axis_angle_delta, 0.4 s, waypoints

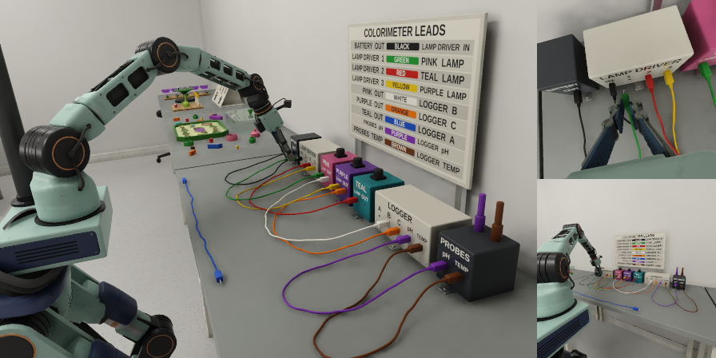R 687 367 852, 42 1 -91, 3 -100 0, 13. Base. Camera 233 -973 1266, 25 91 -33, 95 -29 -7

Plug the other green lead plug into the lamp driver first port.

position: 0.7 -0.6 -1.0; rotation: -0.09 0.01 -1.00 2.7; gripper: 0.0
base: 0.0 0.0 0.0
